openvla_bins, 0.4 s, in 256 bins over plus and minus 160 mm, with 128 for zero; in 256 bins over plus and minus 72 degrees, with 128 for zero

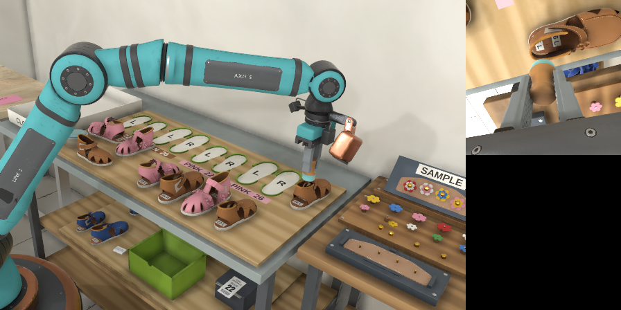R 199 27 1153, -6 89 46, 66 -31 69, 24. Base. Camera 675, 7 -89 -45

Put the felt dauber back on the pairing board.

74 161 76 128 128 128 0 128 128 128
